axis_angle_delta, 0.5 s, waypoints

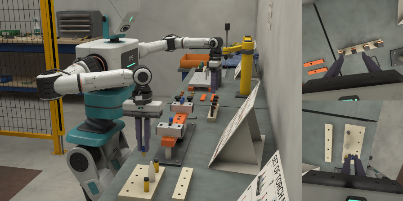R 364 -439 136, 0 -1 -100, -100 -8 0, 14. L 470 428 137, 0 0 -100, -3 -100 0, 75. Base. Camera 774 -1536 649, -31 91 -28, 95 32 -1

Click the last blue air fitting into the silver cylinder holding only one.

right position: 2.6 17.4 6.6; rotation: 0.99 0.16 0.05 0.5; gripper: 0.0
left position: 0.0 0.0 0.0
base: 0.0 0.0 0.0
